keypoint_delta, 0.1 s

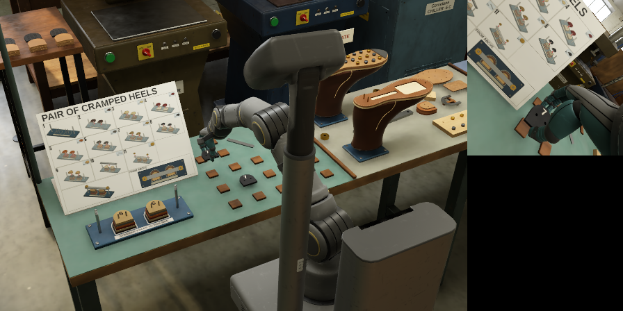R -93 1040 1451, 0 100 0, -44 -1 90, 40, tips 13 14 104, 18 66 105, 3 66 105. Base. Camera 1133, -1 59 81, 100 2 0

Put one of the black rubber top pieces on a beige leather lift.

R465468466494501512506501487t500506500i499496500m501498500 B500500500
